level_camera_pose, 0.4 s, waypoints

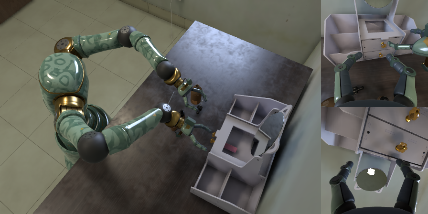R 105 781 302, 83 37 -42, 30 34 89, 72, tips 0 -42 97, 0 41 97. L 92 764 427, 69 33 -65, -68 -1 -73, 40, tips 0 26 96, 0 -25 97. Camera 918, -6 87 48, 100 6 0
R526695325583537458530534589072t500500500i500500500 L523691357569533435432499427040t500500500i500500500

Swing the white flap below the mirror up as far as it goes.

R527696325583535457531534589072i500501500 L524691356569531434431500428040
